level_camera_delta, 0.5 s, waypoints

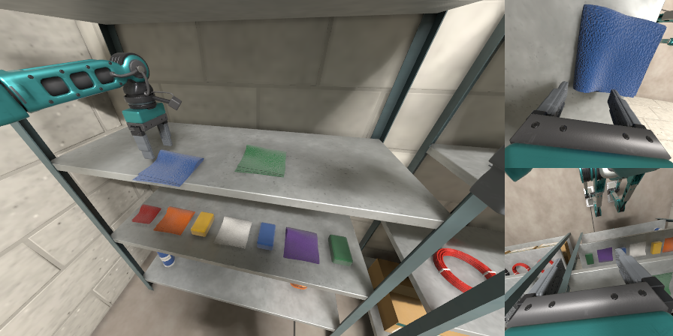R 242 88 85, 0 100 0, -98 0 21, 94. L -286 239 456, 0 100 0, -22 0 -98, 75. Camera 1233, 0 57 82, 100 0 0

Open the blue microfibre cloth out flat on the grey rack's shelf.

R500500500 L501519501500500500500
